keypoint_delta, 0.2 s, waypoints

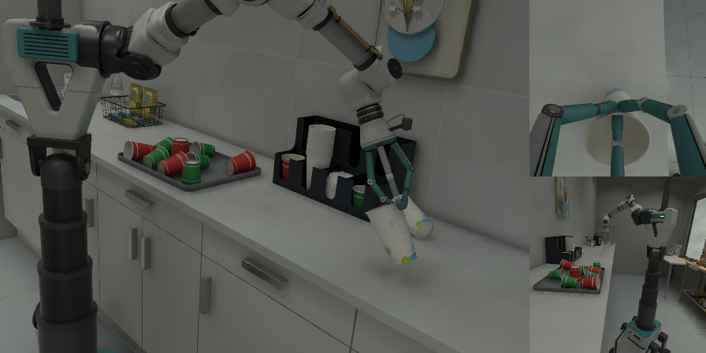R 340 402 1092, 37 86 -34, -91 25 -34, 1, tips 0 -7 199, 6 3 198, -6 3 199. Base. Camera 1486, 2 31 95, 100 -8 0

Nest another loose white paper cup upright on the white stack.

R499497502497501499505498502t500501500i498500499m503498499 B500500500
